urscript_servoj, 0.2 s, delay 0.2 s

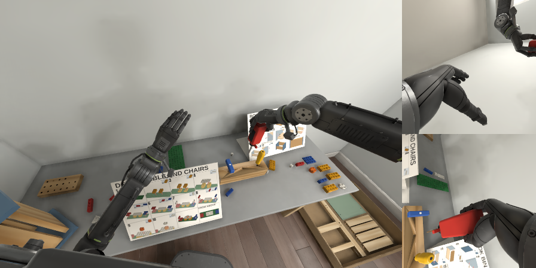R joints 87 54 -93 101 84 -43 -16, 574 -176 1131, 23 -8 -97, 50 87 5, 31, tips 4 22 102, 36 66 107, 8 65 108, -11 53 105, -23 56 92. L joints -6 24 -13 124 -15 11 10, 492 119 1203, 97 -26 -6, 7 46 -89, 81, tips 13 11 103, 18 -89 104, 3 -90 105, -11 -90 102, -23 -85 87. Torso joints 881. Base. Camera 133 9 1551, 68 8 -73, 12 -99 0
servoj([1.5156, 0.9494, -1.6183, 1.7629, 1.4582, -0.7564, -0.2794]) # right
rq_move(158) # right
set_thumb([0.004, 0.022, 0.102]) # right
set_index([0.036, 0.066, 0.107]) # right
set_middle([0.008, 0.065, 0.108]) # right
set_ring([-0.011, 0.053, 0.105]) # right
set_little([-0.023, 0.056, 0.092]) # right
servoj([-0.1022, 0.4205, -0.2264, 2.1695, -0.2599, 0.1955, 0.1777]) # left
rq_move(0) # left
set_thumb([0.013, 0.011, 0.103]) # left
set_index([0.018, -0.089, 0.104]) # left
set_middle([0.003, -0.090, 0.105]) # left
set_ring([-0.011, -0.090, 0.102]) # left
set_little([-0.023, -0.085, 0.087]) # left
set_torso([0.881])
set_base([0.000, 0.000, 0.0000])

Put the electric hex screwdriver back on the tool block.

servoj([1.4029, 0.9217, -1.6770, 1.7141, 1.3590, -0.6187, -0.2618]) # right
rq_move(204) # right
set_thumb([0.012, 0.048, 0.093]) # right
set_index([0.030, 0.054, 0.107]) # right
set_middle([0.007, 0.051, 0.104]) # right
set_ring([-0.011, 0.051, 0.105]) # right
servoj([-0.1013, 0.4219, -0.2261, 2.1728, -0.2593, 0.1920, 0.1787]) # left
set_index([0.017, -0.088, 0.105]) # left
set_middle([0.004, -0.089, 0.106]) # left
set_little([-0.023, -0.087, 0.086]) # left
set_torso([0.880])
set_base([0.000, 0.000, -0.0002])
